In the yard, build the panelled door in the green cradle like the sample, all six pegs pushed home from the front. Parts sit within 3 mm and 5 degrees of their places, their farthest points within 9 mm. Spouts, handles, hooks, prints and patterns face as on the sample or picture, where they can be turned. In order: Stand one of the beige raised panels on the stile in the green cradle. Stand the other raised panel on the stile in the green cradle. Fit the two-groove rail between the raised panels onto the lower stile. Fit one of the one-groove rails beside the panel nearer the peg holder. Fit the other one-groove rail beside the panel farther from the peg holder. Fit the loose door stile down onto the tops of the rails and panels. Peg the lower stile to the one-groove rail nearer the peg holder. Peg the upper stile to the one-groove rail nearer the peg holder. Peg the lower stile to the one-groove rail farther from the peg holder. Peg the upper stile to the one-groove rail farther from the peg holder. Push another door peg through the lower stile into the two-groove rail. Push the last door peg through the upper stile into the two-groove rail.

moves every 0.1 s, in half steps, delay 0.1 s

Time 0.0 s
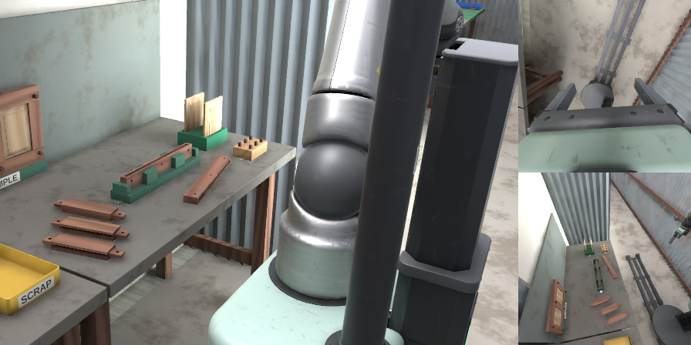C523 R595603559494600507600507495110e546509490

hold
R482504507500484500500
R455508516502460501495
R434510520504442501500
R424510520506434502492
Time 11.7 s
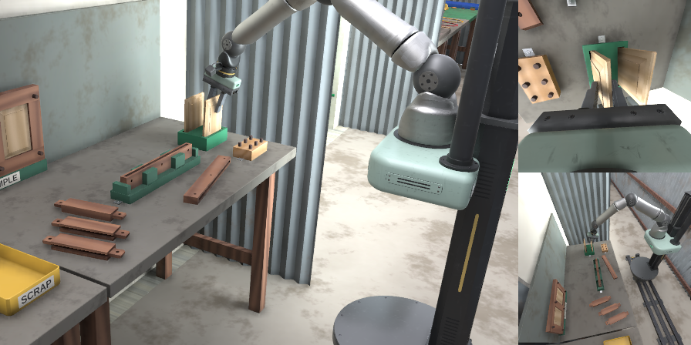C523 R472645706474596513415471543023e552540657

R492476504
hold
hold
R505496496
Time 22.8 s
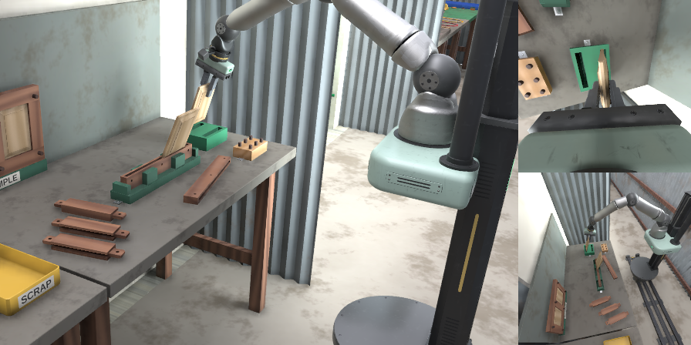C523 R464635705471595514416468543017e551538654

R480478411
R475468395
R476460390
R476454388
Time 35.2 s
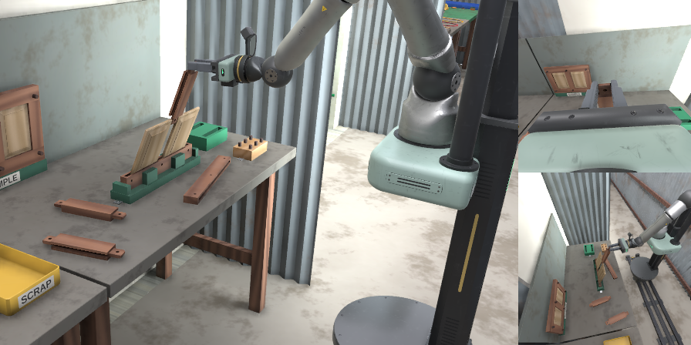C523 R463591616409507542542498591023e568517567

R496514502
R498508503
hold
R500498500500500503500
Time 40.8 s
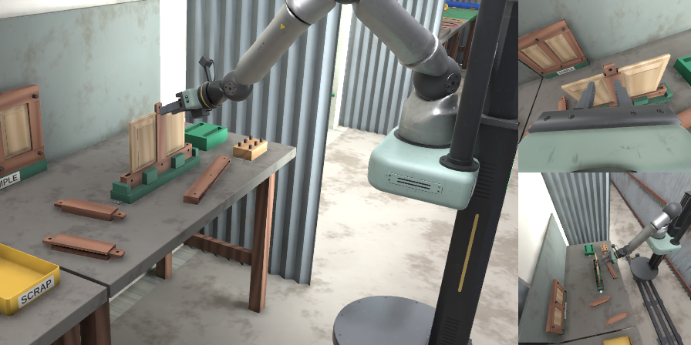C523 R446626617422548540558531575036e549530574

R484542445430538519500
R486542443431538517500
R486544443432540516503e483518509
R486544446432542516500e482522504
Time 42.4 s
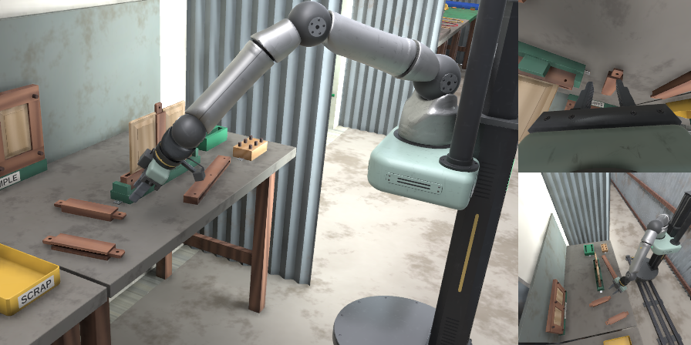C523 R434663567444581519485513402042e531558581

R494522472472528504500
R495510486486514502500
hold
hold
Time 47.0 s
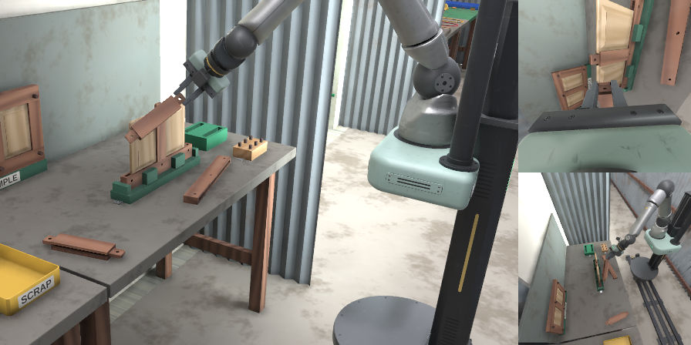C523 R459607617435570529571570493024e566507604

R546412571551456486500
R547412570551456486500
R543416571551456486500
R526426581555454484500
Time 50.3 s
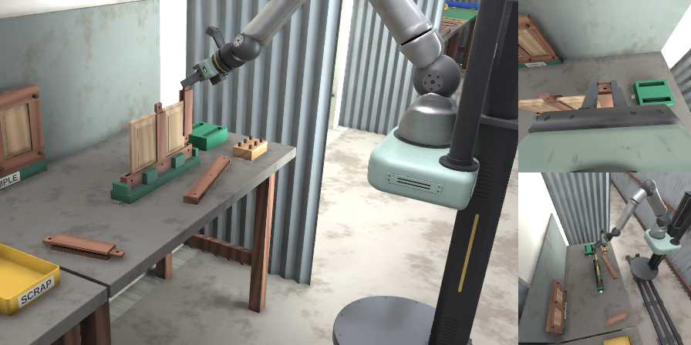C523 R455616658427557537545500589024e560516633

R500522500
R501526498
R500538500498500499500
R500540500
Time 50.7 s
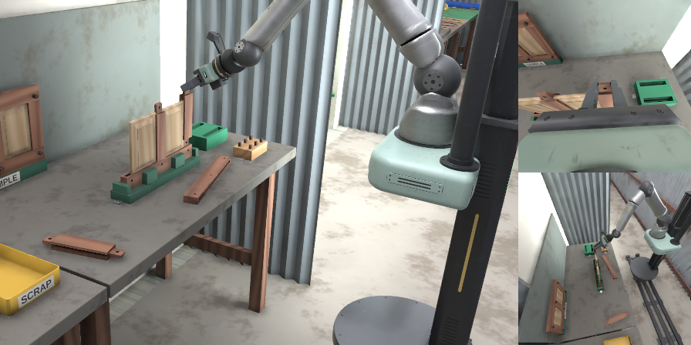C523 R455617659425554538545500589024e558518635

hold
hold
hold
hold
hold
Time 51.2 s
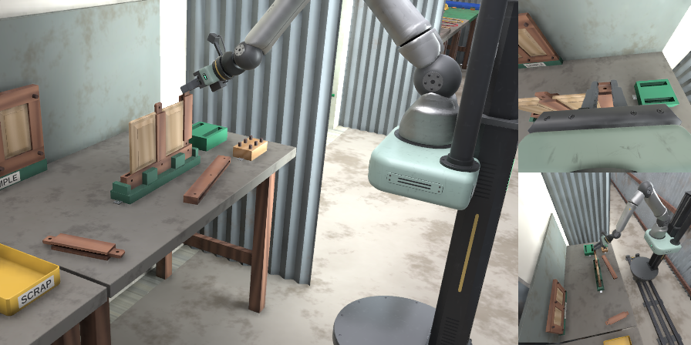C523 R455618659425554538545500589024e558518636

R501540498
R501548498
R501554498
R504558498
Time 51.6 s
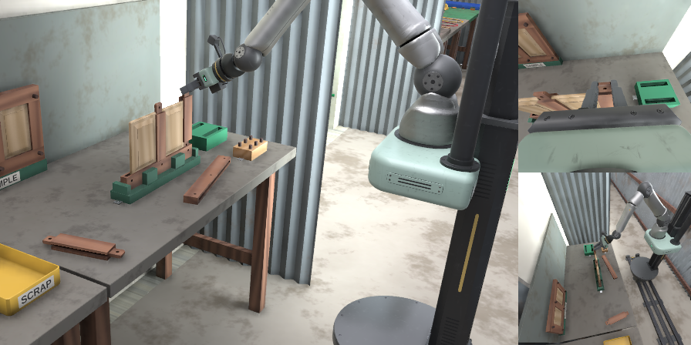C523 R455619659424553539546500589024e557520637

hold
R502544497
hold
hold
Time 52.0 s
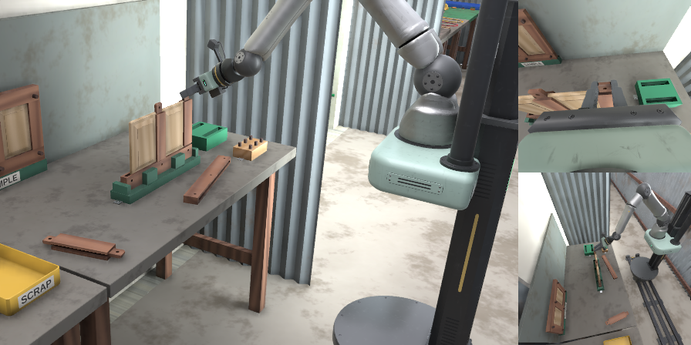C523 R454622659425553539545499589024e556521637

hold
R504542498
R501550498
hold
hold
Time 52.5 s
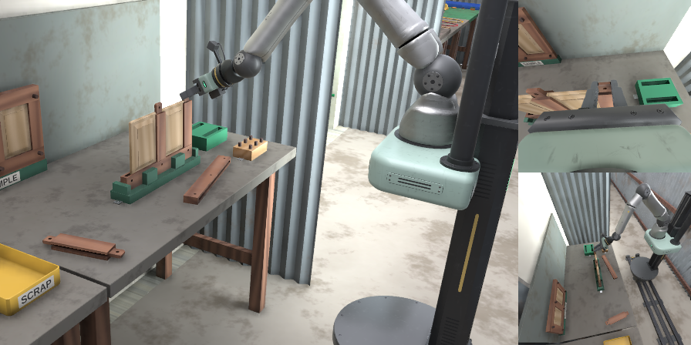C523 R454623659424553539545500589024e555522638

R502542497
hold
hold
R504532495
R505522496
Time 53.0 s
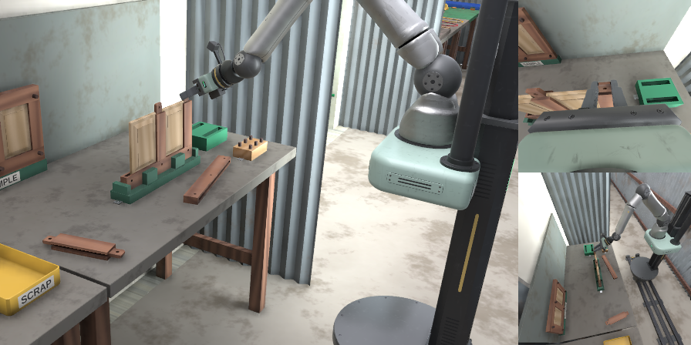C523 R454623659424553539545500589024e555522638

R505512496
R505504496
hold
R502502497496500495512
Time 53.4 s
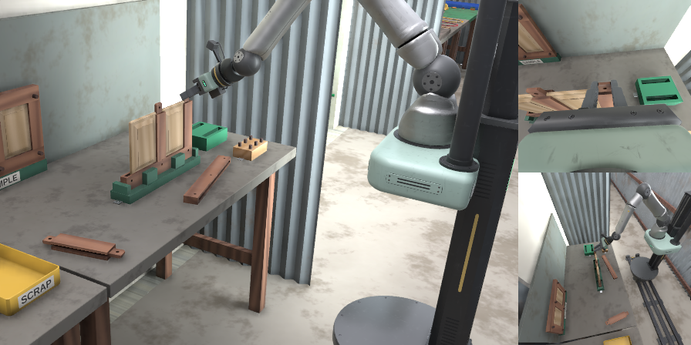C523 R455623659426555538545500589024e556521637

hold
hold
hold
R503500500
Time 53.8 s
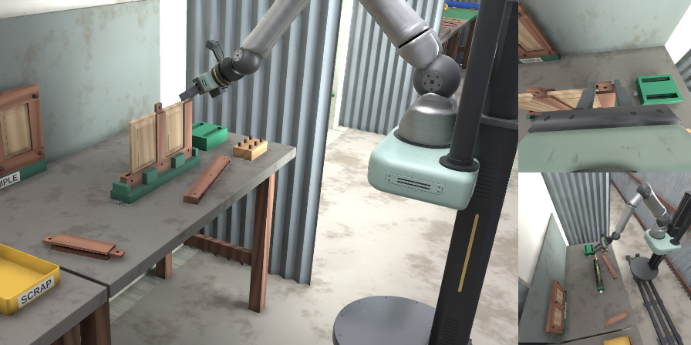C523 R455623658427557537545500589036e556520636

R515496494
R528494484499500502500
R532494459489508504500
R529504434477518507500
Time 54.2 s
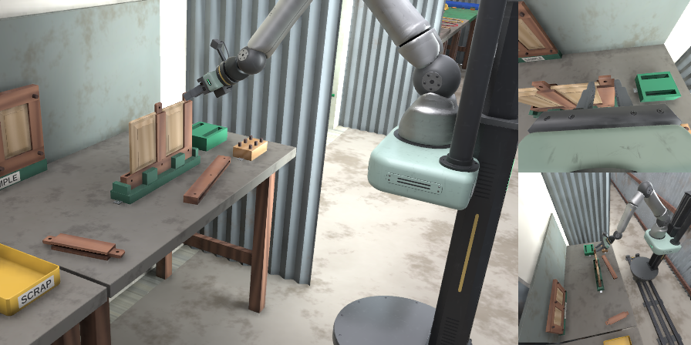C523 R460622654427557537548504588036e559517635

R510520409460530512500
R491534394448538515500
R481540387444542517500
R480540386444542517500
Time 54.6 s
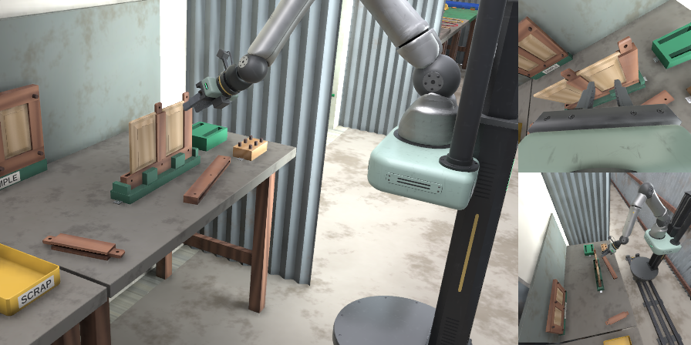C523 R460628631430562534566539564036e554521631

R481540387444542517500
R481540387444544517500
R481540387445546516500
R481540387446546514503
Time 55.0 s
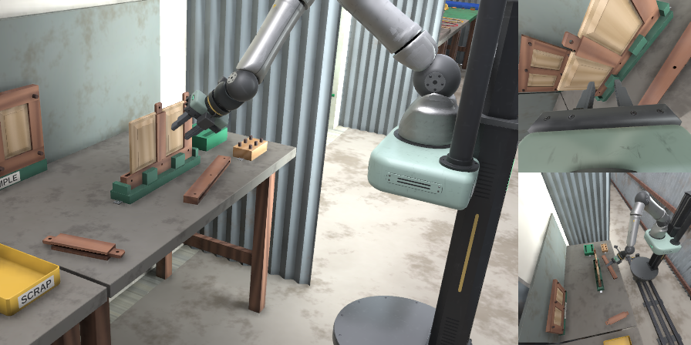C523 R455637606433567530573566516036e543532627

R481538384446546514500
R481538387446548514500
R481538387447550512500e457570464
R483538385446550511500
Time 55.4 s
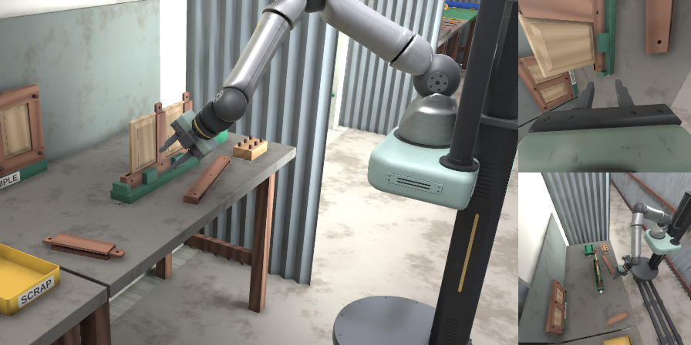C523 R451646580436572526561569461039e533546619

R481540387449550511500
R481538387450552509503
R483538385450552509500e475576435
R481538387451554510500e481580430
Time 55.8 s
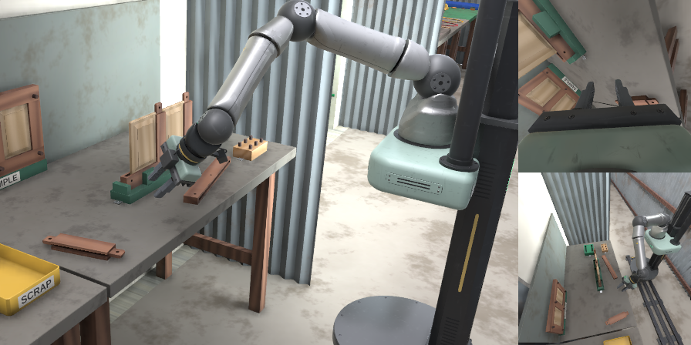C523 R447654555440577522532548418042e526562606

R481540387451554508500e488580420
R483538388452552506500e498576415
R483534398457548507500e507570419
R486530411462542506500e510568422
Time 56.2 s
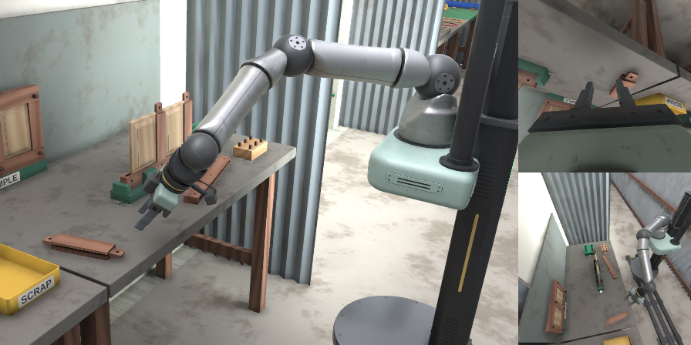C523 R443663530444581517492515402042e525579587

R487520435472532506500
R492512458482520504500
R495504481490508503500
hold
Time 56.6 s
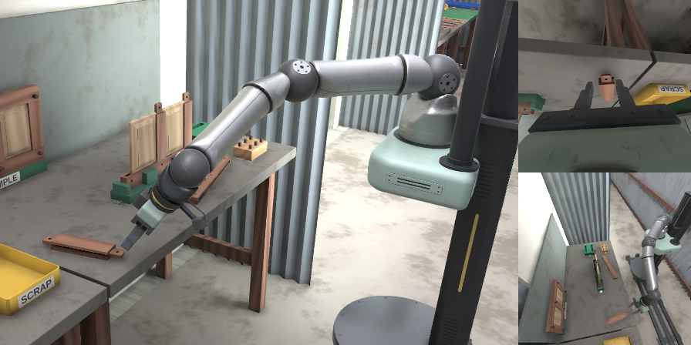C523 R441666520445582515474500403042e528587577

hold
hold
hold
R493510502
R485522503
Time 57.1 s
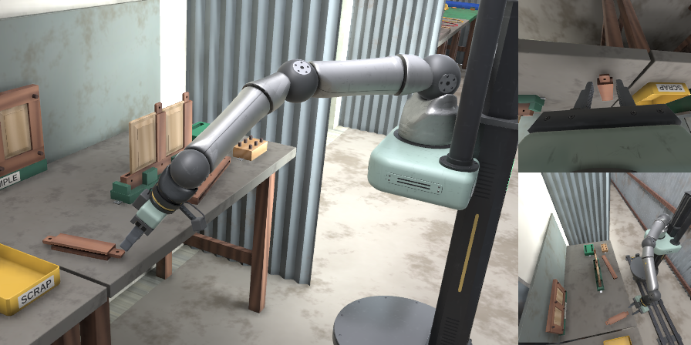C523 R441666520444582514475500403042e528588577

R479532504
R476534504
R481530505
R486522505
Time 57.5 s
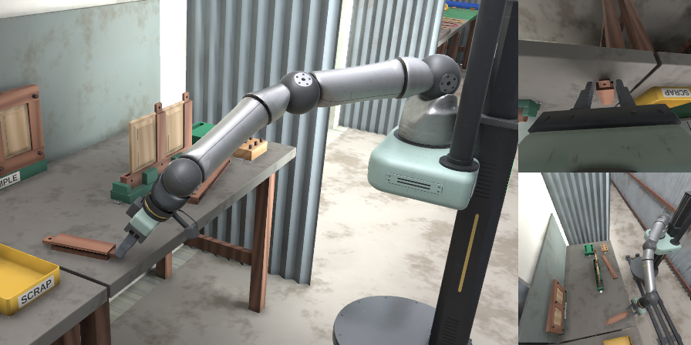C523 R436674521445582514475500403042e530596573

R493510502
R497504500
hold
hold
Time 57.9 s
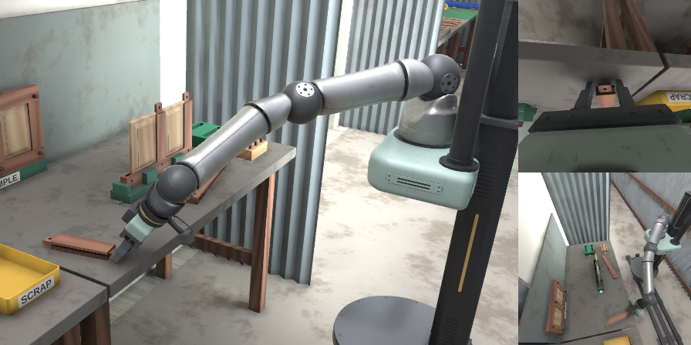C523 R435675522445582514475500403042e531598571

hold
R500500500500500500460
R500500500500500500460
R500500500500500500467
hold
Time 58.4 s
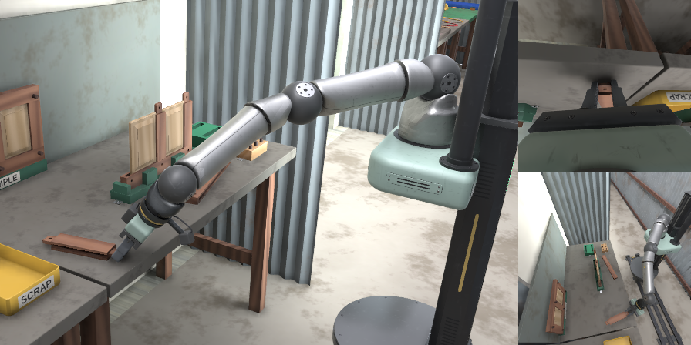C523 R435675522444582514475500403023e531598571

R500490500
R500472500
R499450512510490500500
R495434529524474498500
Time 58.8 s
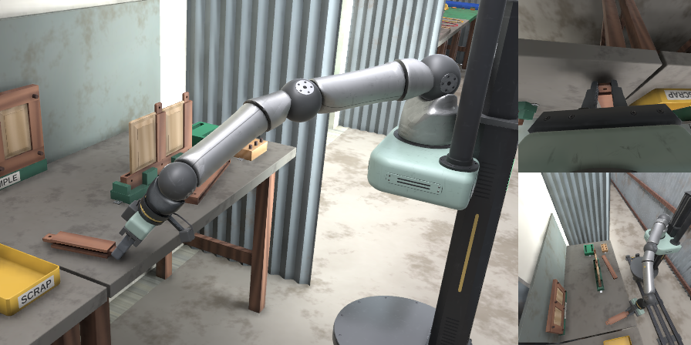C523 R435671522445582514476501403024e529593574

R492420547536458495500e480434553
R491414561548446494500e481430564
R487414569553440493500
R487414569556438493500
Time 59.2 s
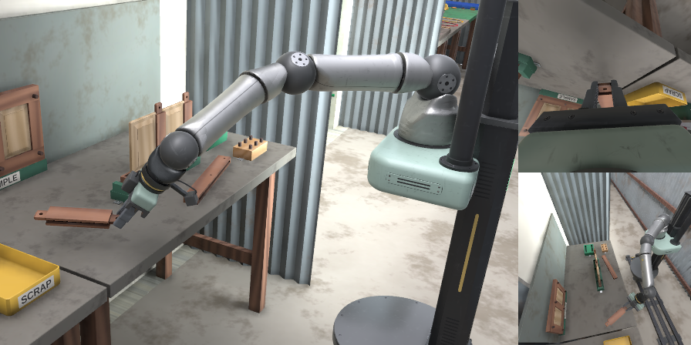C523 R433653533442579519511531406024e526577587

R489414570557438491500
R489414570557440491500
R489412570559440490500e509434550
R487412569560442488500
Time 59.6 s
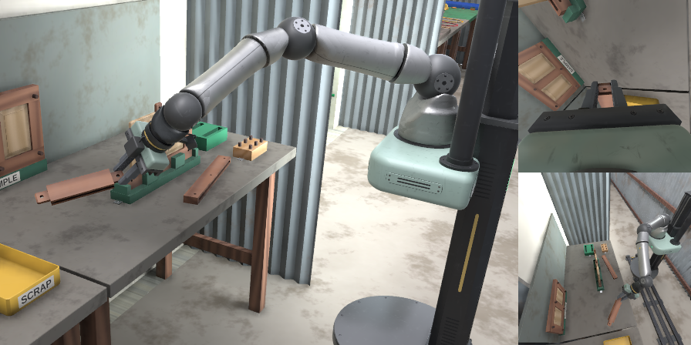C523 R431634549437574523553563443024e527560599

R487414569561444487500
R489414567561444487500
R489412570562444485500
R488412571562446485500e522450540
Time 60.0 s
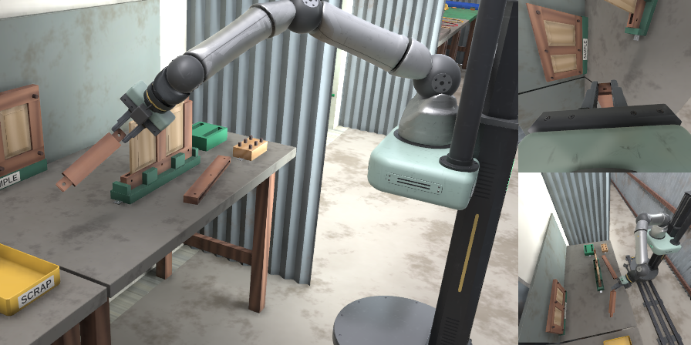C523 R428615564433569528573568504024e532547607

R487412569563448483500
R489414570565450482500
R490414568566450480500
R489414567566450480500
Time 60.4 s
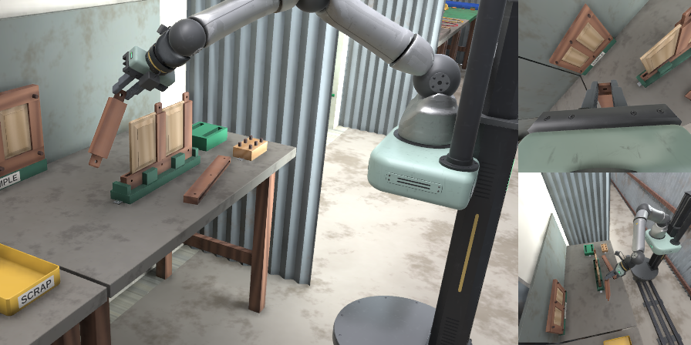C523 R426593582430563535565535567024e538536614

R488428564559456482500e524470531
R491454561545466487500
R492486549527478491500
R498512529512490497500
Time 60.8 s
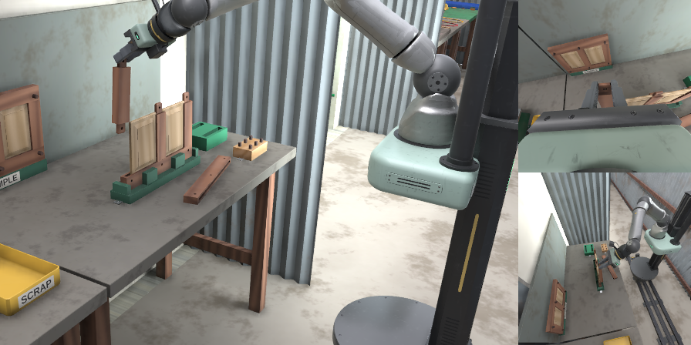C523 R424583594427558537547503588024e542531620

R502522514
R501512506500500500500
R500502503
hold
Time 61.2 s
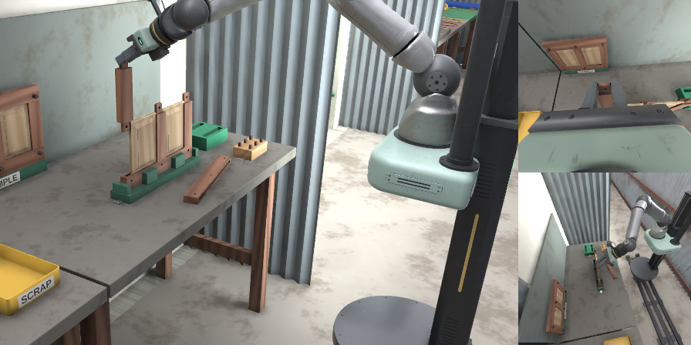C523 R424585597427557537545500589024e542531621

hold
hold
R502506501
R502514504
R502518504
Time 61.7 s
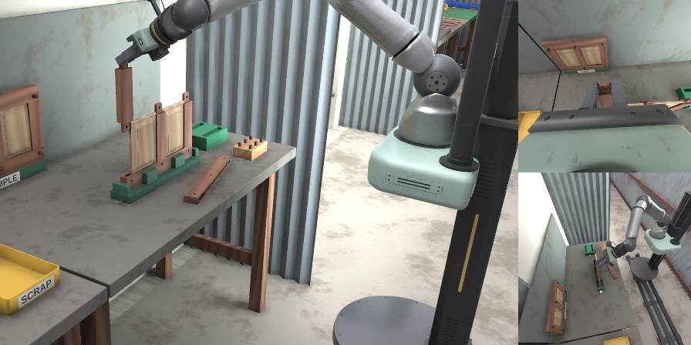C523 R424587597427558537545500589024e542532621

R502514501
R501508498
hold
R500500500
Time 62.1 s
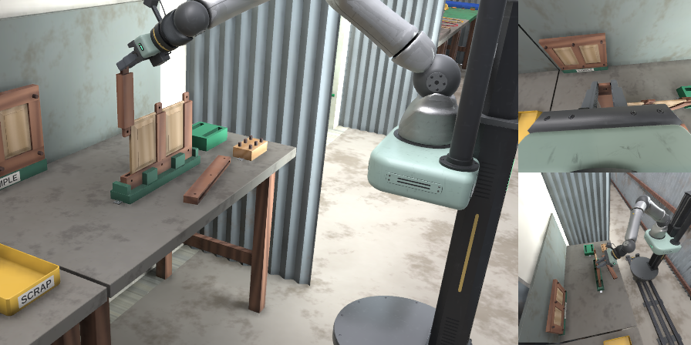C523 R424589597427557537545500589024e541532622

hold
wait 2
R500518500
R500538500
R500562500e485524503
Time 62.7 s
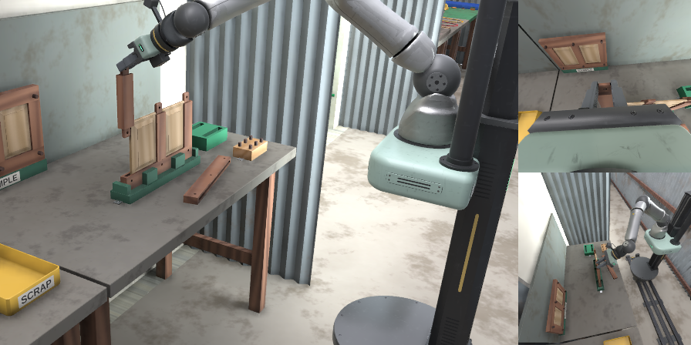C523 R424592598427558537545500589024e540533621

R502576501e479532504
R502582501e479532501
R503576500e480532500
R502560501
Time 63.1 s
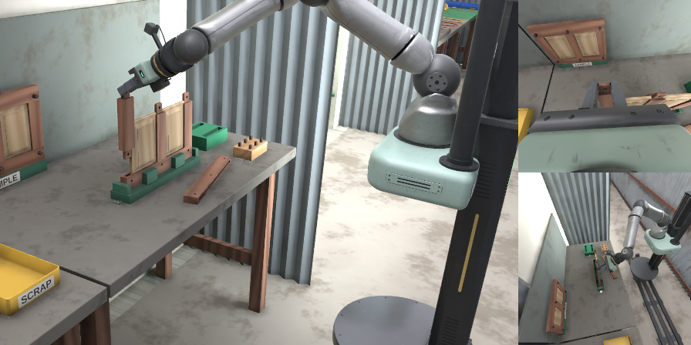C523 R424609598427557537545500589024e536541622

R502542501
R502528501
R500524500
R501526498
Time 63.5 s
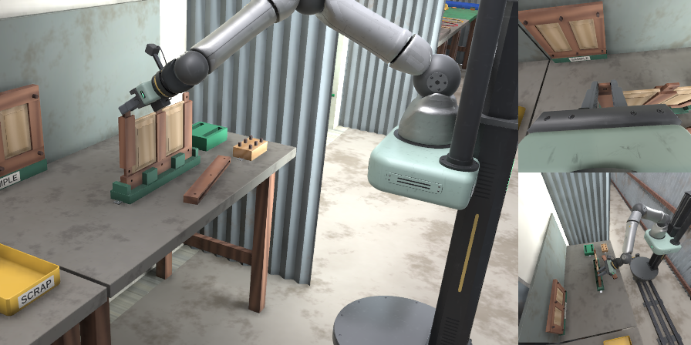C523 R424617598427557537545500589024e534543621

R500536500
R500538500
hold
hold
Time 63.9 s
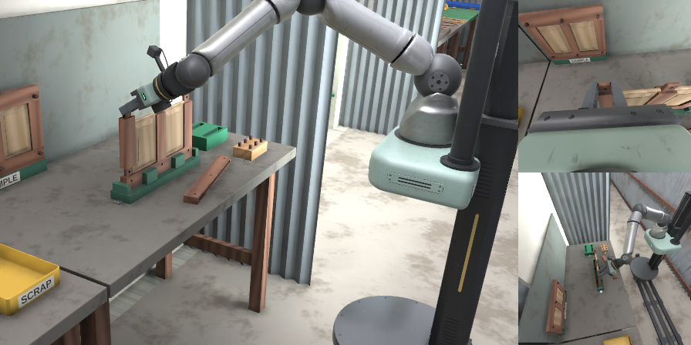C523 R425617598425555538545500589024e534543621

R497538500
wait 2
R500546500
R500552500
R500556500
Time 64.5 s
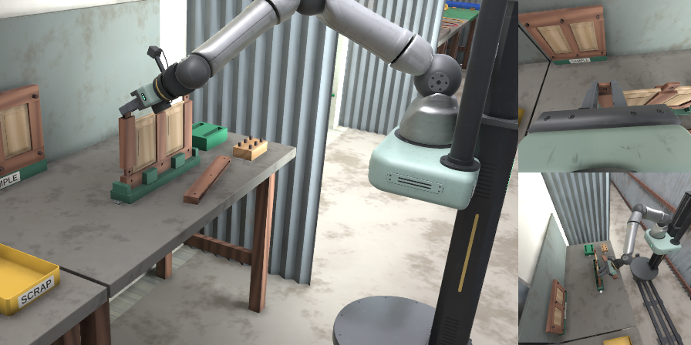C523 R425618598425554538545500589024e534544621

R501554498
R501548498
R500544500
hold
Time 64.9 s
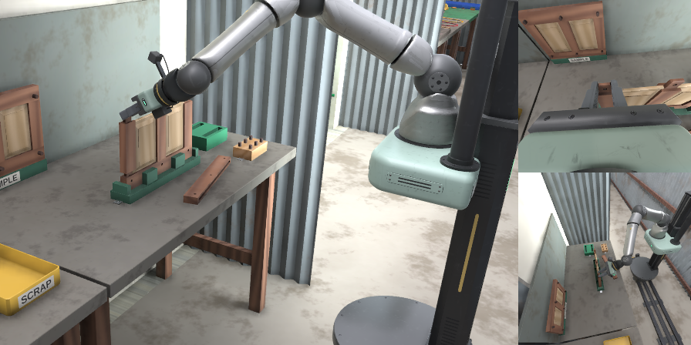C523 R425620598425554538545500589024e533545620

hold
hold
R500544500
R501550498
R501554498
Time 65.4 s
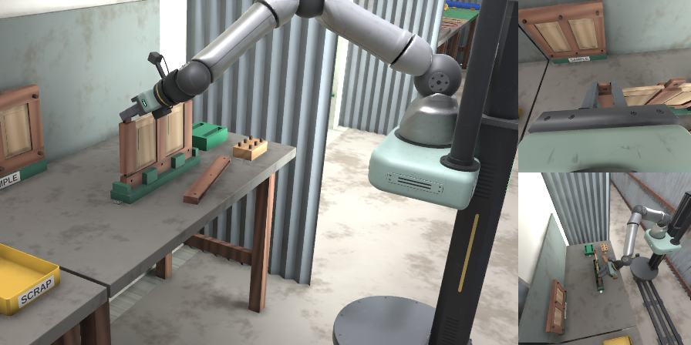C523 R425621598425554538545500589024e533546620

R501554498
hold
hold
hold
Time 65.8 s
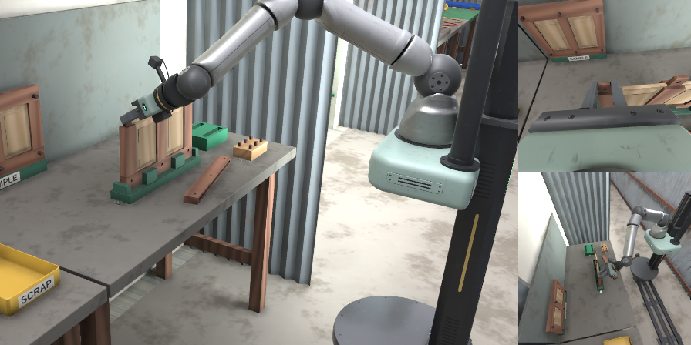C523 R425623598425554538545500589024e533546620

R500532500
R499522502e497510510
R497512500e499508512
R497502500
hold
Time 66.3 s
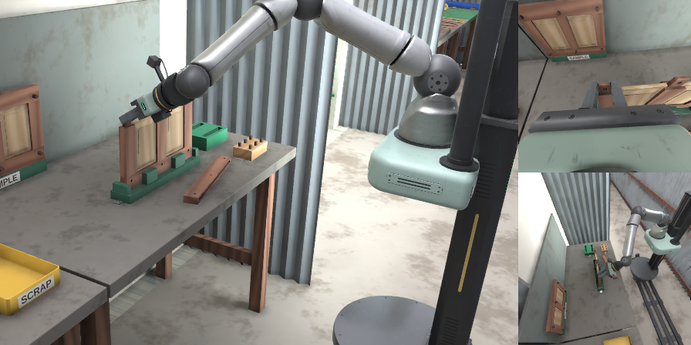C523 R424623598426555538545500589024e533547621

R501502498498500496512
hold
hold
hold
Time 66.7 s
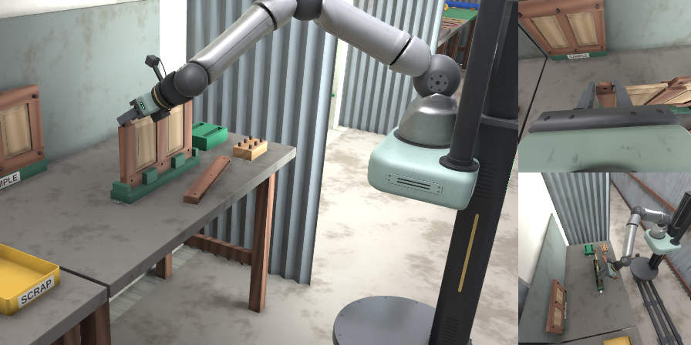C523 R424623597427557537545499589036e533547621

R503498500
R515494494
R529494489497502500500
R546502495492510497503
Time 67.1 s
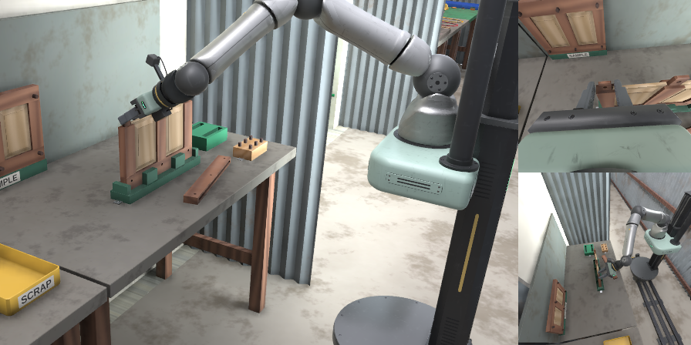C523 R427622597427557537545500589036e534544621

R564514509483520492507
R571540535470534487500e512490540
R570564557459546484500e507508556
R570578569459552481500e505520559
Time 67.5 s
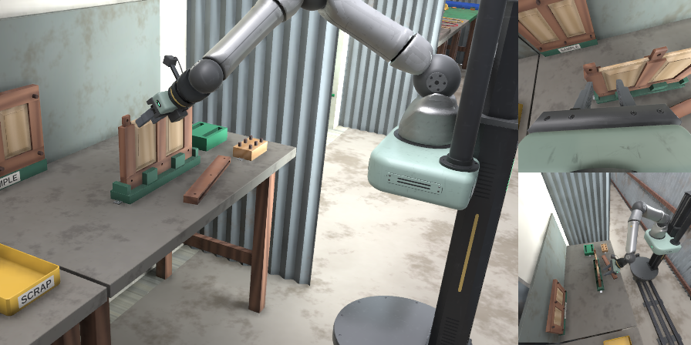C523 R442630603442572539566513574043e537542629

R571576568462556481514e506524558
R573574566465560480500e504528554
R573574569470562480507e504530554
R574572568476564479500e502536550
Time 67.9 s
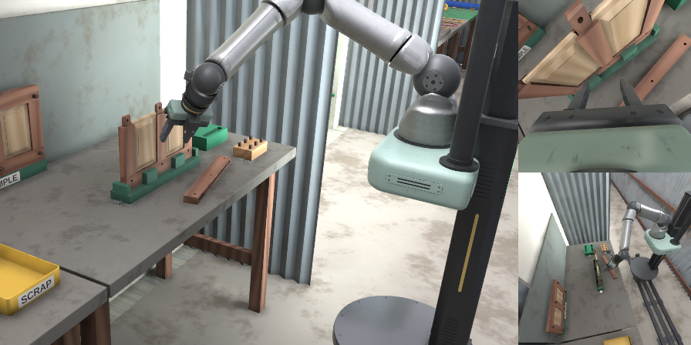C523 R457645616468587538591517538064e538547641

R573570566480564480500e501540544
R566564559486558482500e503538538
R555554550489550484500
R539538535493536487500
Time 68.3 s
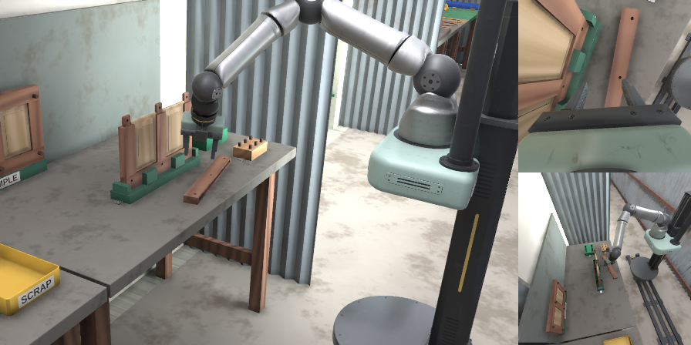C523 R472659630497594533599506492064e539555650

R526524522496522492500
R513510513498512496500
hold
hold
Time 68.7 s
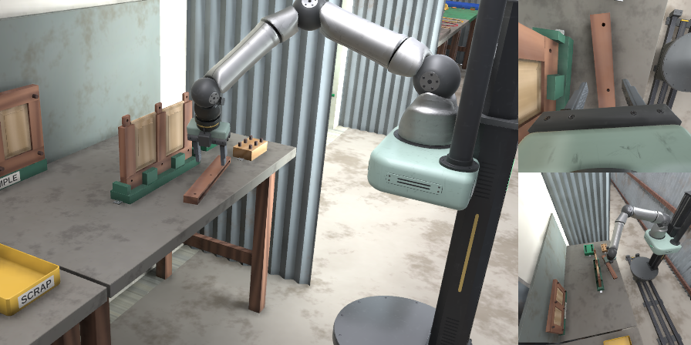C523 R477664635507595530597500476064e539558652

hold
hold
R500514503
R501530508
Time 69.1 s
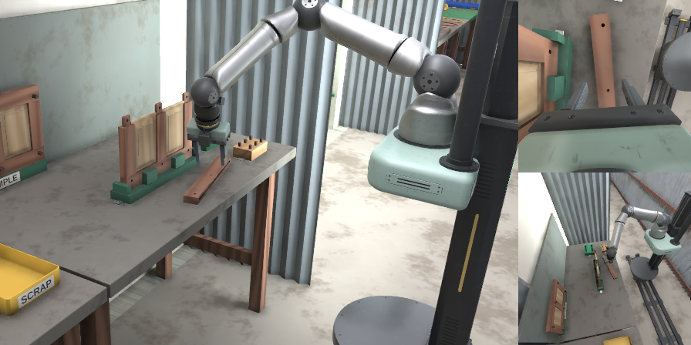C523 R477666635507595530597500476064e539558652

R503542512
R505544514
R503538512e495528509
R501528508
